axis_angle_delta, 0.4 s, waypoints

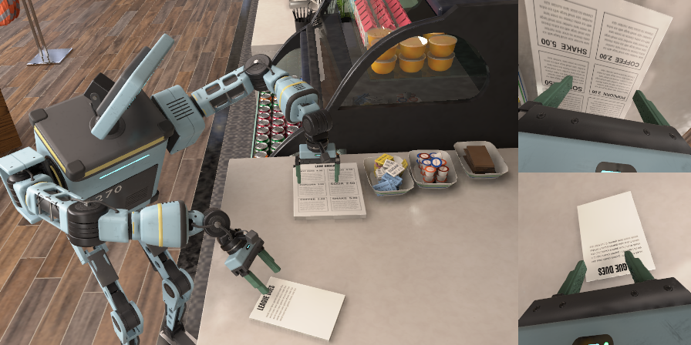R 708 81 59, 60 28 -75, 42 -91 0, 70. L 502 490 66, 0 0 -100, -70 -71 0, 110. Camera 1450 -526 1049, -64 52 -56, 67 74 -8

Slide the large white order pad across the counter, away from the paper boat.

right position: 2.9 0.6 -2.7; rotation: 0.32 -0.79 0.53 1.9
left position: 1.4 1.2 -2.2; rotation: 0.09 -0.45 -0.89 0.4
